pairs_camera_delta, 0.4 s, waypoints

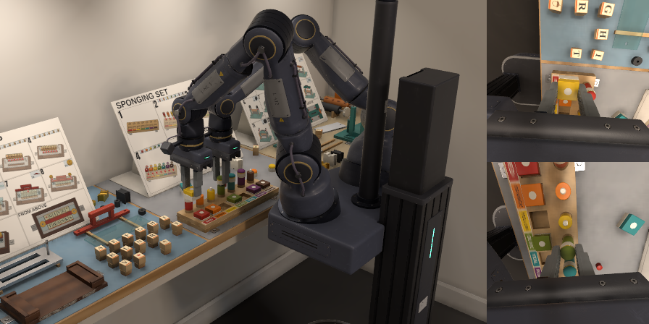R -64 45 1801, 0 92 40, -75 -26 60, 24. L -134 71 1642, -1 92 40, -75 -27 61, 31. Base. Camera 840, 1 -92 -40

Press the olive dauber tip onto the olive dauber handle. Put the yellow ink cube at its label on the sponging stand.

R: position x=+0 y=+12 z=+5 grip=-24 | L: position x=+0 y=+0 z=+0 grip=-31 | base forward=+0 left=+0 turn_left=+0.0
